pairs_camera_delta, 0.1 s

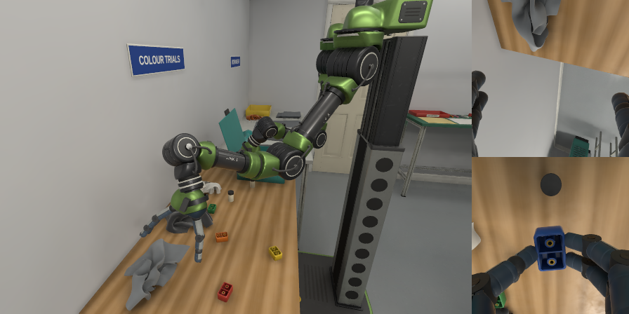R 69 71 1173, 0 93 38, 99 7 -15, 25, tips 0 -21 145, 12 21 147, -12 21 147. L -159 217 615, -40 91 9, 91 41 -12, 126, tips 0 75 145, 12 -74 147, -12 -74 147. Base. Camera 1494, 0 -92 -38

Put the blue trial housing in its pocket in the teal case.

R: position x=+33 y=-23 z=+50 rotation rx=+0.5 ry=+1.0 rz=+0.2 grip=-15 thumb thumb_x=+0 thumb_y=+12 thumb_z=-4 index index_x=+0 index_y=-11 index_z=-4 middle middle_x=+0 middle_y=-11 middle_z=-4 | L: position x=+0 y=+0 z=+0 | base forward=+0 left=+0 turn_left=+0.0
